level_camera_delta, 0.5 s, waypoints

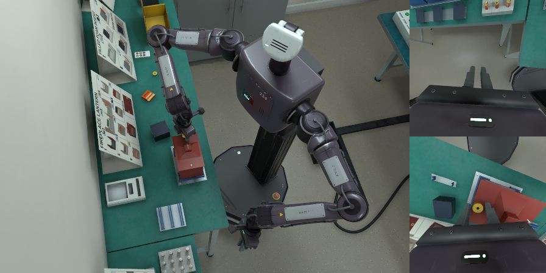R -58 1588 808, 0 100 0, 59 0 -81, 34. L 181 1593 308, -22 92 -33, -18 29 94, 13. Base. Camera 1748, 2 89 45, 100 -2 0

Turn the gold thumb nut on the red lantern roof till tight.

R500501500499470500501 L500500500 B500500500
